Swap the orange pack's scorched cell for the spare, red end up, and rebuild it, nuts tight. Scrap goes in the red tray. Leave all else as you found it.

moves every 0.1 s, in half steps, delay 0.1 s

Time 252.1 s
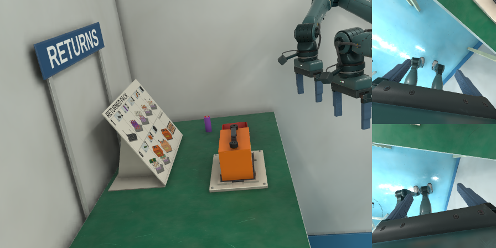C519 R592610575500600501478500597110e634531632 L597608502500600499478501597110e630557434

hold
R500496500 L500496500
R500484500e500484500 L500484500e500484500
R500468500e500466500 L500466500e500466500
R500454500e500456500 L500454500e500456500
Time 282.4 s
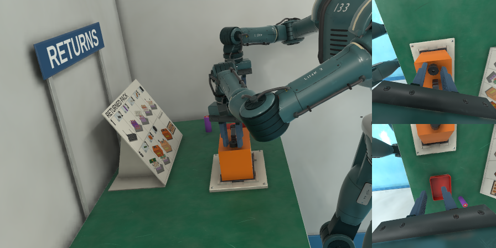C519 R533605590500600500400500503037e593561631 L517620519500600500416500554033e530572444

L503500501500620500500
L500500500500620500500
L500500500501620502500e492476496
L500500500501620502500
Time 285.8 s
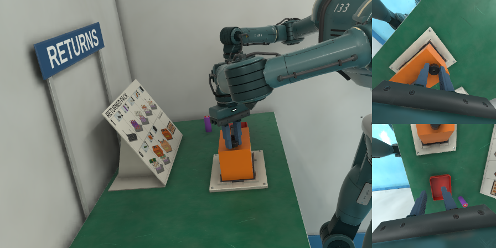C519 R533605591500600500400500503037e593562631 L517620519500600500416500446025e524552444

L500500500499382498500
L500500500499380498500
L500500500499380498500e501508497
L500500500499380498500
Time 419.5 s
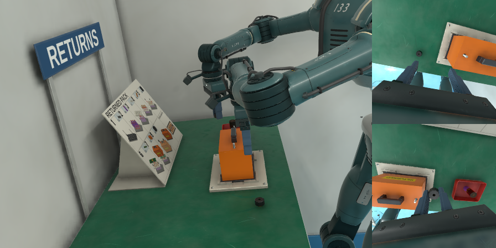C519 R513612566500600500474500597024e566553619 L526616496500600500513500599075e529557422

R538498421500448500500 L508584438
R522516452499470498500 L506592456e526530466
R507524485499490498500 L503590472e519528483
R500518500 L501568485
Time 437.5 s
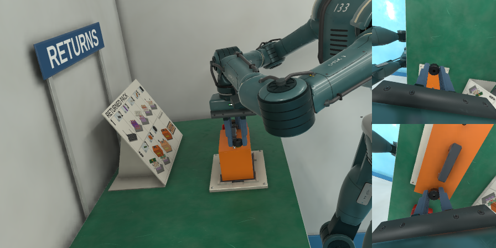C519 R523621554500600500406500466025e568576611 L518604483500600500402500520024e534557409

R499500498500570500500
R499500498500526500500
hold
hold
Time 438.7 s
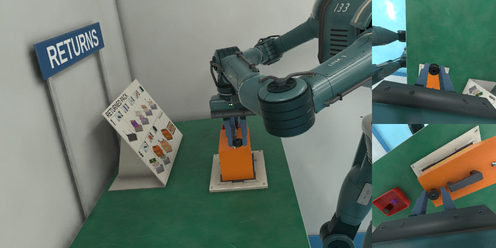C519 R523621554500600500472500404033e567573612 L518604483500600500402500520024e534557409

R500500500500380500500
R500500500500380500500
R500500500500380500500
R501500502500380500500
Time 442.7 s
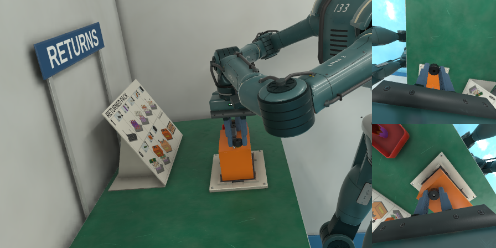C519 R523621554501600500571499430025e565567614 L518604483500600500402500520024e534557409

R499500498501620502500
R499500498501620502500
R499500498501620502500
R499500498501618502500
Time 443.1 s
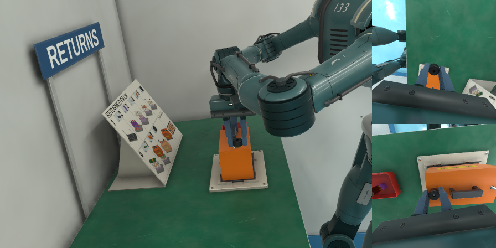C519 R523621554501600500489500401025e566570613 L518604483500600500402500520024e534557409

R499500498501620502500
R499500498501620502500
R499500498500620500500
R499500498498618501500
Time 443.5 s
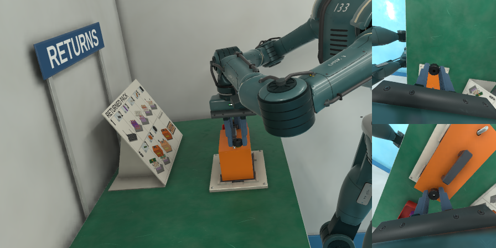C519 R523621554500600500416500446025e568575612 L518604483500600500402500520024e534557409

R499500498498610501500
R499500498500570500500
hold
hold
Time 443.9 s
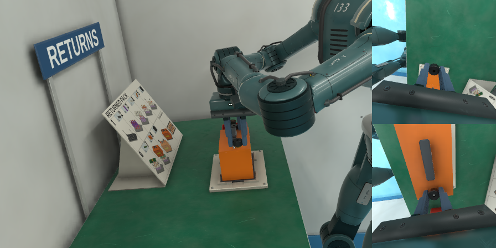C519 R523621554501600500400501508025e569579610 L518604483500600500402500520024e534557409

hold
R499500498500450500510
R499500498500400500508
R499500498500380500500
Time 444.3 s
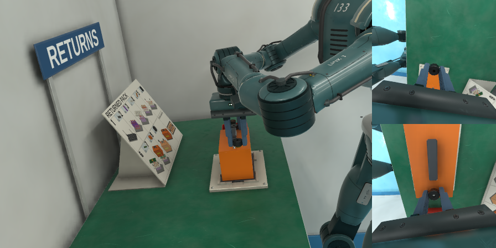C519 R523621554501600500401500484031e569578610 L518604483500600500402500520024e534557409

R501500502500380500500
R501500502500380500500
R500500500500380500500
R500500500500380500500
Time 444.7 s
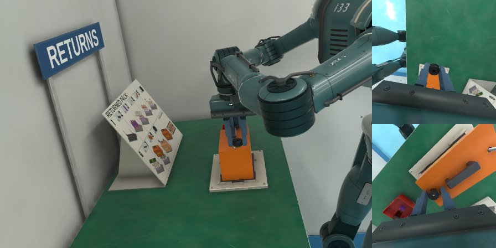C519 R523621554500600500452500413033e567573612 L518604483500600500402500520024e534557409

R500500500500382500500
R500500500500382500500
R500500500502380499500
R498500501500380500500
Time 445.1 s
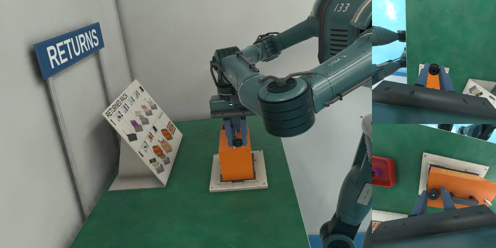C519 R523621554500600500538500407033e566569613 L518604483500600500402500520024e534557409

R501500502500380500500
R501500502500382500500
R500500500502380499500
R500500500502380499500
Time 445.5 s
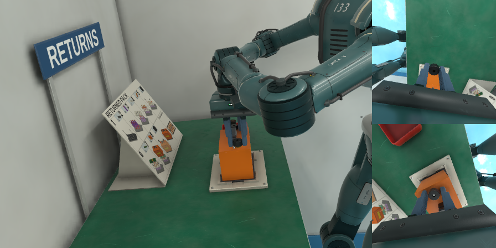C519 R523621554500600500596500472033e565566614 L518604483500600500402500520024e534557409

R500498500499382498500
R500500500499382498500
R500500500500380500500
R500500500500380500500
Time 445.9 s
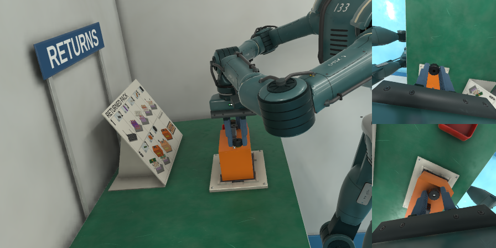C519 R523621554500600500582500557033e564563615 L518604483500600500402500520024e534557409

R500500500502380499500
R498500501502380499500
R500500500502380499500
R500500500500382500500
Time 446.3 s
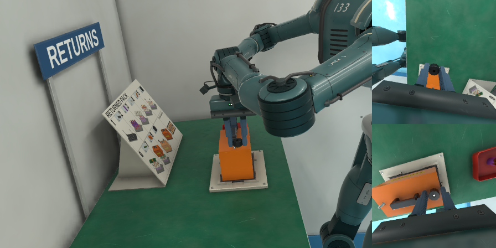C519 R523621554500600500506500600033e564560615 L518604483500600500402500520024e534557409

R502500499499390498500
R500500500502430499500
R498500501502474499500
R500500500
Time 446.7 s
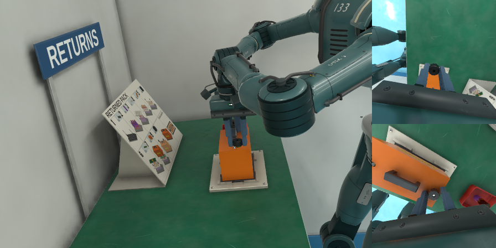C519 R523621554500600500445500584033e563558615 L518604483500600500402500520024e534557409

hold
R500500500498502501482
R500500500
R500500500500500500500
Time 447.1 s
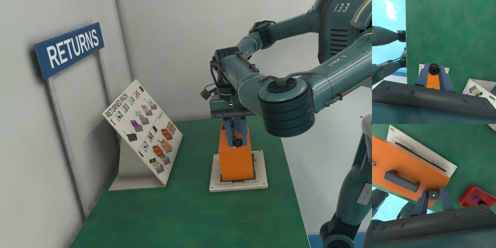C519 R523621554500600499445500584026e563558615 L518604483500600500402500520024e534557409

hold
R500500500500508500500
R500500500500546500500e497498497
R500500500500588500500
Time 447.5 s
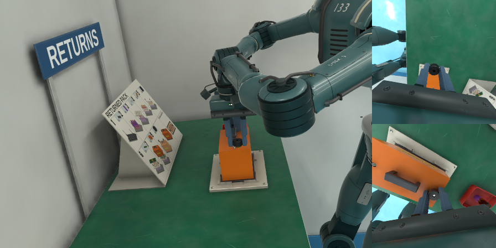C519 R523621554500600499447500585025e563558615 L518604483500600500402500520024e534557409

R500500500500608500500
R500500500500610500500
R500500500500612500500
R500500500501612502500
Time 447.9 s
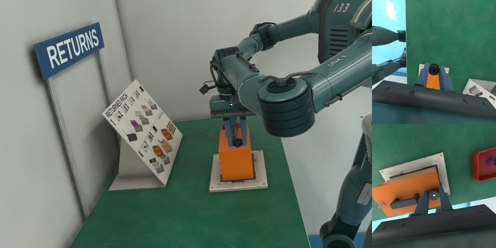C519 R523621554500600500527500596025e563559615 L518604483500600500402500520024e534557409

R499500498501612502500
R499500498499612503500
R499500498499612503500
R499500498499612503500
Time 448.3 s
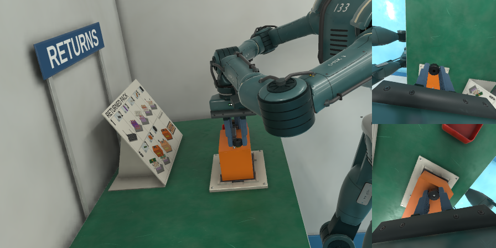C519 R523621554501600500590499544025e564562615 L518604483500600500402500520024e534557409

R499500498499610503500
R499500498499610503500e504508499
R499500498499612503500
R499500498499612503500
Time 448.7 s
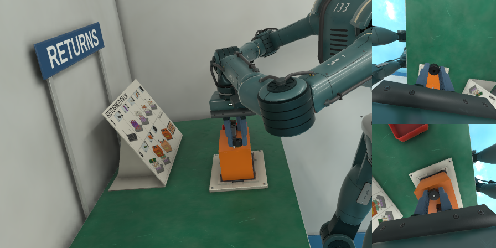C519 R523621554501600500593499463025e565565614 L518604483500600500402500520024e534557409

R499500498501612502500
R499500498501612502500
R499500498501612502500
R499500498501608502500
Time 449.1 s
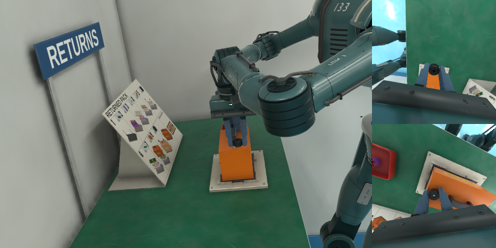C519 R523621554501600499534499406025e566568614 L518604483500600500402500520024e534557409

R499500498501588502500
R499500498501568502500
R499500498501558502500
R499500498501554502500
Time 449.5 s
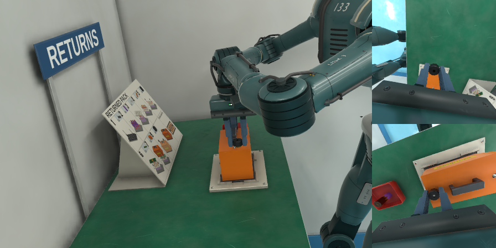C519 R523621554501600499479500402025e567572613 L518604483500600500402500520024e534557409

R499500498501542502500
R499500498500528500500
R499500498500520500500
R500500500500492500500
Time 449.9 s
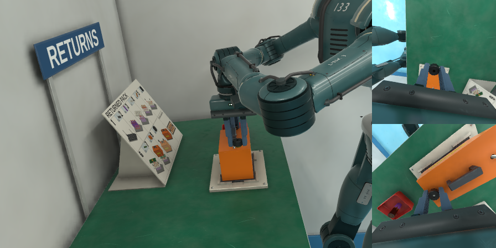C519 R523621554500600500451500413025e568573612 L518604483500600500402500520024e534557409

hold
hold
hold
hold
R500500500500498500520
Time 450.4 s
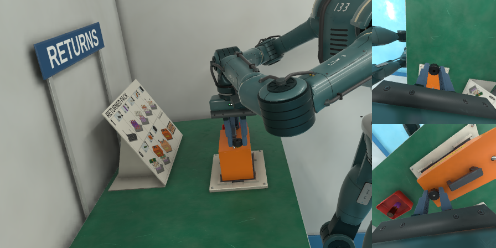C519 R523621554500600500453500412025e568573612 L518604483500600500402500520024e534557409

hold
hold
hold
hold
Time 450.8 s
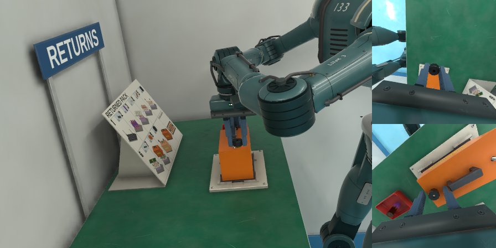C519 R523621554500600500453500412045e568573613 L518604483500600500402500520024e534557409

hold
R500492500
R500480500
R500464500 L500500506
R500452500 L500502519
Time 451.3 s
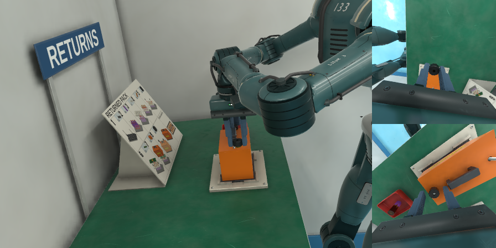C519 R523618554500600500454500411045e567572613 L518604483500600500402500520024e534557409

R506450517500480500500 L500504542
R518454547500446500500 L498508568
R529462572502418499500 L498510585
R534470581502404499500 L500514591
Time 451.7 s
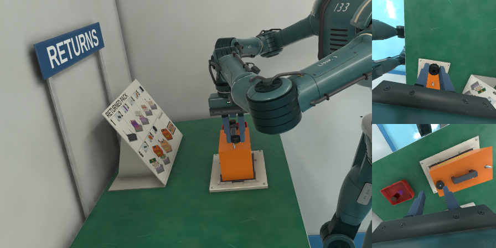C519 R525609558500600500471500404045e569567617 L517605492500600500402500520024e531558418

R537476582499400498500 L500520587
R535480583499398498500 L500526580
R534484581500400500500 L499530559e495508553
R534486579502404499500 L498528526
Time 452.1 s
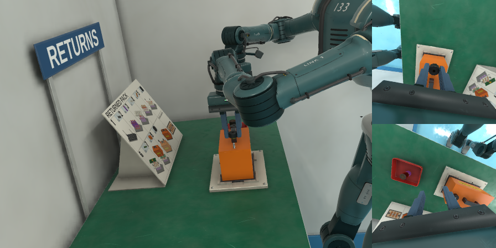C519 R533603578500600500551500414045e584558629 L518611513500600500402500520024e527561436

R529488566502420499500 L499520504
R520492546500442500500 L499510498
R511496526499466498500
hold
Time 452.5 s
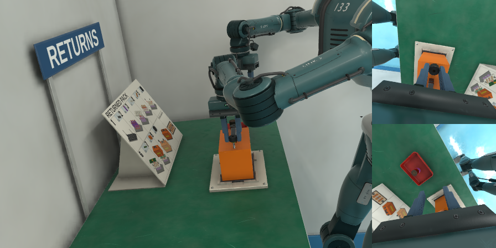C519 R539600591499600500587500451045e598552635 L517614514500600500402500520024e527563439

hold
R500500500500500500500
hold
R500500500
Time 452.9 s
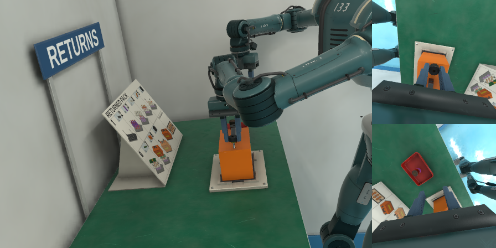C519 R539600592500600500589500454045e599551635 L517614514500600500402500520024e527563439

L501500502500502500500
L503500508500506500500
L502500512500510500500
L500500513500512500500
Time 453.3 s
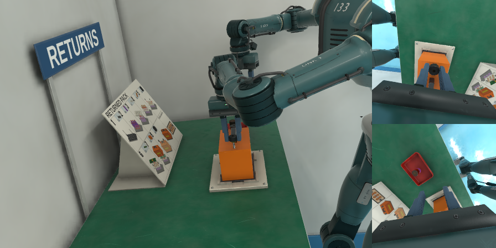C519 R539600591500600500589500454045e599551635 L517614515500600500403500523024e527563439

L499500511500512500500
L501500510500512500500
L501500510500510500500
L501504508500506500500
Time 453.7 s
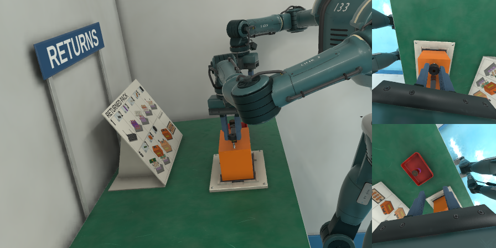C519 R539600591500600500589500454045e599551635 L518614517500600500405500531024e527562442

L501508504
L500510500
L500508500
L500508500
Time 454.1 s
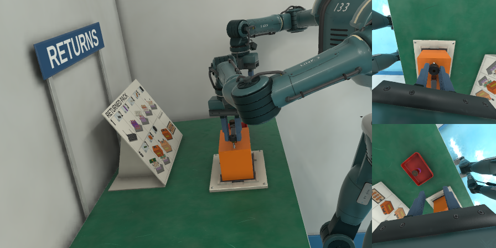C519 R539600591500600500589500454045e599551635 L518616518500600500406500533024e527563443

L500510500
L499510498
L500510500
L500510500
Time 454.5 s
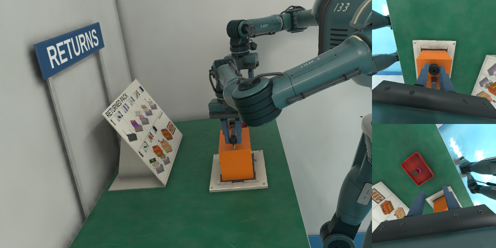C519 R539600591500600500589500454045e599551635 L518618518500600500406500533024e527564443

L500510500
L500510500
L500508500
L500506500
